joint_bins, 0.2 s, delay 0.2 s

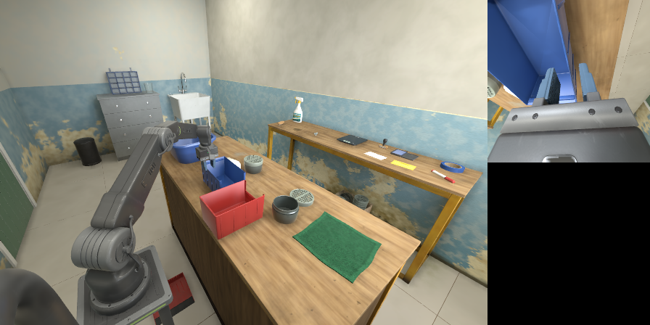R joints -49 59 50 -2 70 -39, 441 418 155, 4 0 -100, -100 4 -4, 34. Camera 72 -425 636, 51 73 -46, 82 -57 0

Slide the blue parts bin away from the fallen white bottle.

128 130 129 128 124 128 92
